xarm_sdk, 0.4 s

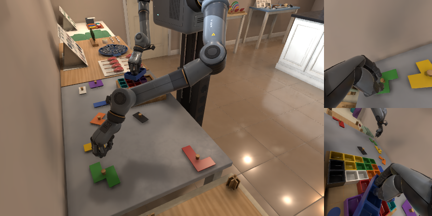R 221 -198 109, 9 4 -100, 88 46 10, 0, tips 16 38 123, 24 54 125, 6 54 124, -14 43 56. L 666 261 107, 1 -1 -100, -98 -18 -1, 15, tips 17 -31 123, 25 -63 124, 6 -62 124, -13 -40 66. Base. Camera 801 772 674, -50 -62 -61, -77 63 0
right.set_servo_cartesian([221.1, -197.7, 109.5, 174.4, 0.2, 117.4])
right.set_gripper_position(0)
right.move_thumb(16.5, 38.0, 123.0)
right.move_index(24.1, 54.3, 124.6)
right.move_middle(5.6, 54.2, 124.2)
right.move_ring(-13.5, 42.5, 56.4)
left.set_servo_cartesian([665.5, 261.2, 106.5, -179.4, -0.8, -79.5])
left.set_gripper_position(133)
left.move_thumb(16.9, -30.9, 123.1)
left.move_index(24.9, -62.7, 124.2)
left.move_middle(5.6, -62.3, 124.4)
left.move_ring(-13.1, -40.3, 66.4)
base.move(0.0, 0.0, 0.0)

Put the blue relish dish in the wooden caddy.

right.set_servo_cartesian([167.8, -173.4, 107.4, 174.0, 0.2, 145.4])
right.move_thumb(21.7, 68.4, 107.7)
right.move_index(23.1, 37.4, 116.6)
right.move_middle(5.6, 39.5, 116.1)
right.move_ring(-13.4, 42.6, 56.3)
left.set_servo_cartesian([698.9, 282.1, 68.2, -179.7, 0.0, -70.8])
left.move_thumb(16.8, -31.0, 123.1)
left.move_index(24.5, -62.7, 124.1)
left.move_ring(-13.3, -40.3, 66.5)
base.move(0.0, 0.1, 0.0)
